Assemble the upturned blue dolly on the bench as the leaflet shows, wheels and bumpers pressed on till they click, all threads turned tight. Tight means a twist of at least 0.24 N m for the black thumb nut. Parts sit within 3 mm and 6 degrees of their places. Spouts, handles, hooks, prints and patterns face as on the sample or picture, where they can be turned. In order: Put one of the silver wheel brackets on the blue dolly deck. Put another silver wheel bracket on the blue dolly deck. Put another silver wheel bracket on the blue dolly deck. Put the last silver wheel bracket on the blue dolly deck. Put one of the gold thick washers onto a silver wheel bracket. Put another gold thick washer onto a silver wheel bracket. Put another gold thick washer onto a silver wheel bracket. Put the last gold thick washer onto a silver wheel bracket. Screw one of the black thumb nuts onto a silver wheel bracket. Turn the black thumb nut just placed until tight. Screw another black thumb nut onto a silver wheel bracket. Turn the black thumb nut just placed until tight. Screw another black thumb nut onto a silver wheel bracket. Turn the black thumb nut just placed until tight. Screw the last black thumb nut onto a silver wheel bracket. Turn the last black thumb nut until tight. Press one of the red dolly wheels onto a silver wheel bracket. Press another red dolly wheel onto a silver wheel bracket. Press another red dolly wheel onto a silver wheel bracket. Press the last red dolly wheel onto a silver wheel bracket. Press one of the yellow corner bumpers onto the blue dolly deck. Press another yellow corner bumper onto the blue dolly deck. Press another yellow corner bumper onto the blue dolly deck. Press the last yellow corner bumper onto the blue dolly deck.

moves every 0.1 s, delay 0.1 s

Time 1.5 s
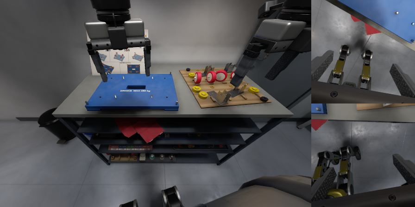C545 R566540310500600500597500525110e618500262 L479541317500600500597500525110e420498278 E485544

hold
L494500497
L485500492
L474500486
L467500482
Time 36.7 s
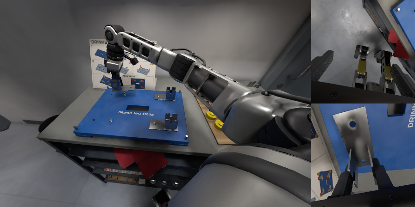C542 R445573367476597501498500400036e516537330 L418542270500600500583500555110e383506210 E466542

R485516508500507502500
R496510505
R500504502
hold
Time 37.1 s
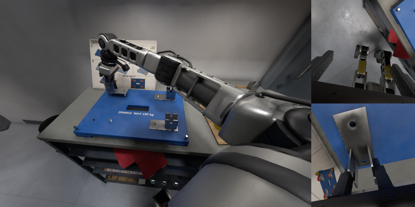C542 R439579370474597503489500401036e512538328 L418542270500600500583500555110e383506210 E466542

hold
hold
R500501500
R500503499
R500504499
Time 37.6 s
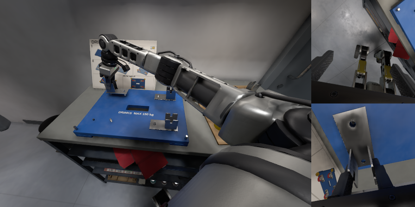C542 R439580370474597503489500401036e512538328 L418542270500600500583500555110e383506210 E466542

R501504500
R501503501
R500503500
R500504500
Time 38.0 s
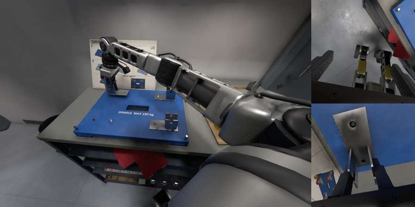C542 R439582370474597503489500401036e512539328 L418542270500600500583500555110e383506210 E466542

R500504500
R501504500
R500504499
R500504500
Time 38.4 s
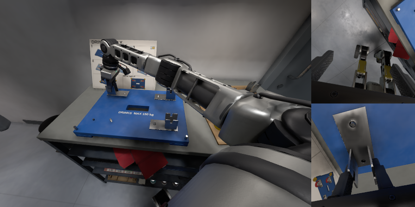C542 R439584370474597503490500401036e512541328 L418542270500600500583500555110e383506210 E466542

R500504500
hold
hold
R500501500500500500516
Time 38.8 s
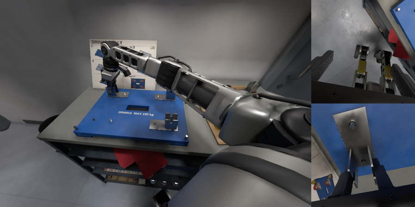C542 R439585370474597503490500401036e512541328 L418542270500600500583500555110e383506210 E466542

hold
hold
hold
R500498500
R500486500
